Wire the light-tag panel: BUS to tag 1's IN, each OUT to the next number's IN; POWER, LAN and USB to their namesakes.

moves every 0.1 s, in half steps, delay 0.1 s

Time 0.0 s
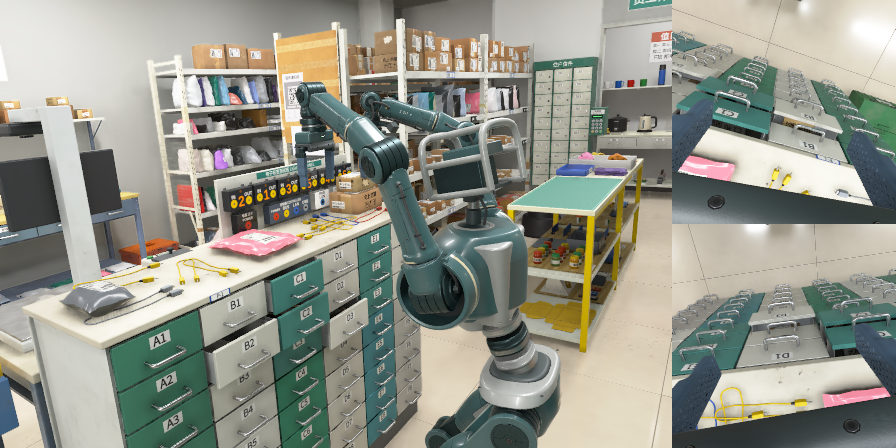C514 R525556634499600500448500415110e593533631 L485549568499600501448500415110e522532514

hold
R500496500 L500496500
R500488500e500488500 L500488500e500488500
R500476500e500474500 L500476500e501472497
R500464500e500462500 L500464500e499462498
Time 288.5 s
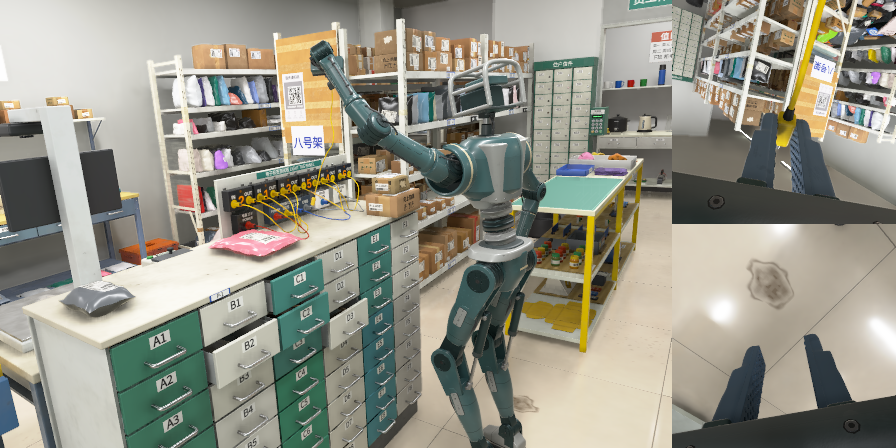C514 R690735786500600500405500469034e714610796 L498478721513531594401500514013e527523647

B501492501
B501494501
B501496501
hold
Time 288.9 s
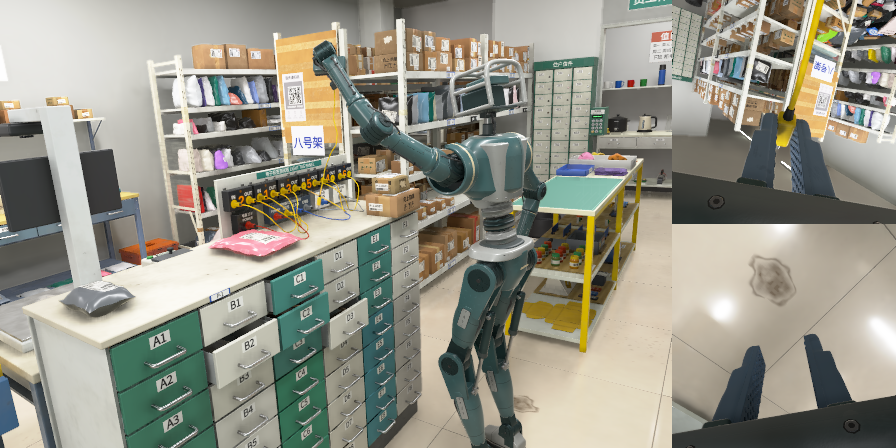C514 R691735789500600500405500468034e715610800 L500478724513531594401500514013e530523650

hold
hold
hold
hold
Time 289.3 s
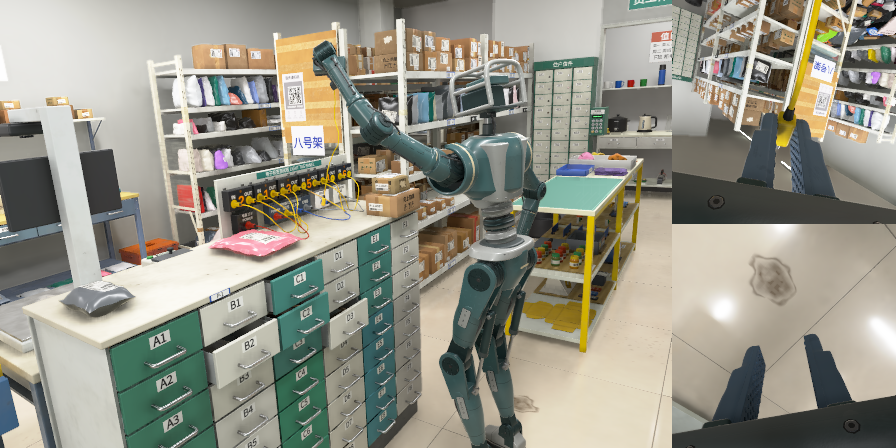C514 R691735789500600500405500468034e715610800 L500478723513531594401500514013e530523650

hold
hold
hold
hold
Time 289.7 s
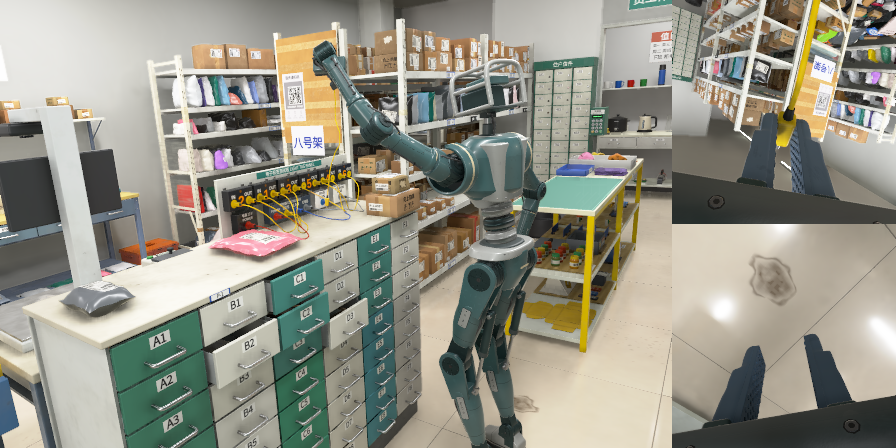C514 R691735789500600500405500468034e716610800 L500478724513531594401500514013e530523650

hold
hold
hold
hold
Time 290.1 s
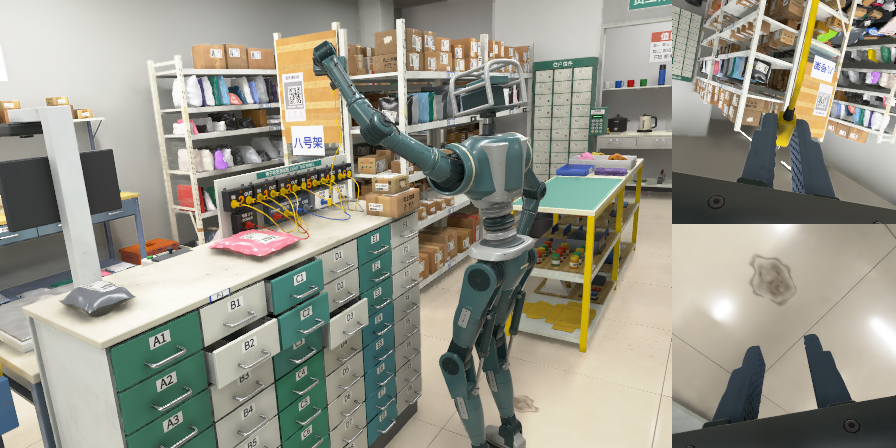C514 R691735789500600500405500468034e716610800 L500478724513531594401500514013e530523650

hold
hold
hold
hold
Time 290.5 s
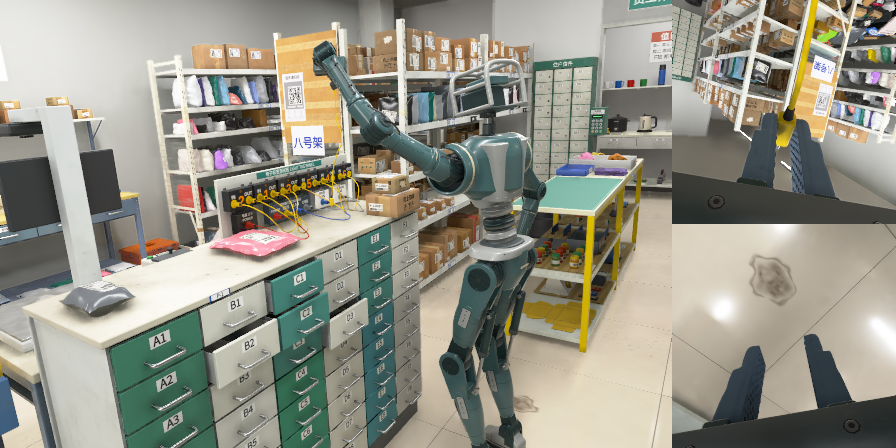C514 R691735789500600500405500468034e716610800 L500478724513531594401500514013e530523650

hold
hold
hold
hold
